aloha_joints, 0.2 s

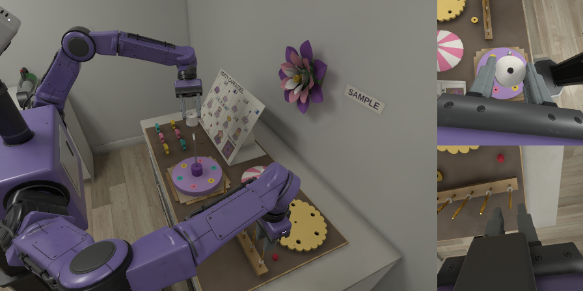R joints 135 59 41 82 -36 -102 48, 536 -436 169, 0 0 -100, -5 -100 0, 24. L joints 146 -2 10 75 70 -97 101, 533 31 289, -21 -67 -72, -95 31 -1, 43. Torso joints 741. Camera 280 -687 755, 35 70 -63, 89 -45 -1
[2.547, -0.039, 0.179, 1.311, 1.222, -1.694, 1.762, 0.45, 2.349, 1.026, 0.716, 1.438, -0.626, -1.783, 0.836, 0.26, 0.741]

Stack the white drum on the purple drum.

[2.560, -0.079, 0.212, 1.328, 1.229, -1.646, 1.766, 0.35, 2.349, 1.027, 0.716, 1.438, -0.626, -1.783, 0.835, 0.26, 0.741]
